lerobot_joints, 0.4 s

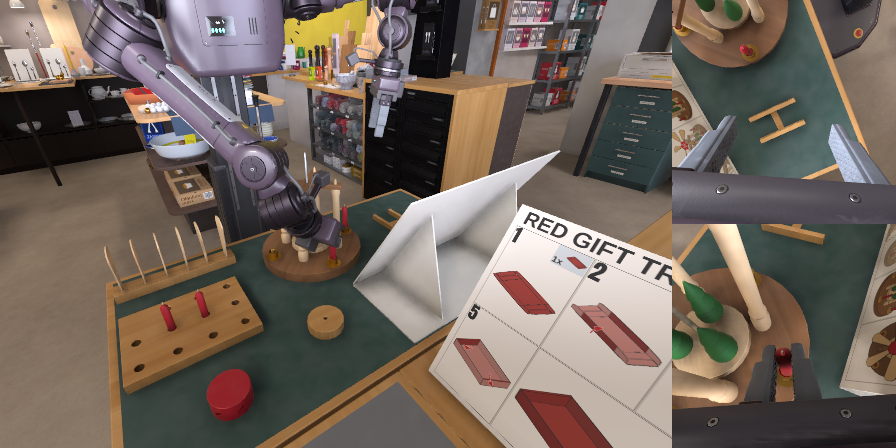R joints 73 8 -126 47 -26 49 -144, 508 25 90, -30 62 -72, 90 44 0, 13. L joints 106 66 -113 121 -75 10 -156, 382 245 282, -8 -15 -99, -87 50 0, 84. Torso joints 885. Base. Camera 1029 -287 483, -73 46 -50, 54 84 -3
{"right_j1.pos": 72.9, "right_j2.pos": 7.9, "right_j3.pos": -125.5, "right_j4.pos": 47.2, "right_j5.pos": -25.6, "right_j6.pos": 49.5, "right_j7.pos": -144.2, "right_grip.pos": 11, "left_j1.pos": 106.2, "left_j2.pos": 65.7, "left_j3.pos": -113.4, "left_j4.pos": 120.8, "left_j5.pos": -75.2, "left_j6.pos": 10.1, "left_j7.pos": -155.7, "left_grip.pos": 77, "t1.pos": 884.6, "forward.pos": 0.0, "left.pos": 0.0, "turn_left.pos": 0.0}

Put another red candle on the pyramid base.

{"right_j1.pos": 72.1, "right_j2.pos": 7.3, "right_j3.pos": -125.8, "right_j4.pos": 46.1, "right_j5.pos": -25.2, "right_j6.pos": 49.8, "right_j7.pos": -144.3, "right_grip.pos": 27, "left_j1.pos": 106.3, "left_j2.pos": 65.7, "left_j3.pos": -113.4, "left_j4.pos": 120.8, "left_j5.pos": -75.2, "left_j6.pos": 10.1, "left_j7.pos": -155.7, "left_grip.pos": 77, "t1.pos": 884.5, "forward.pos": 0.1, "left.pos": 0.0, "turn_left.pos": 0.0}
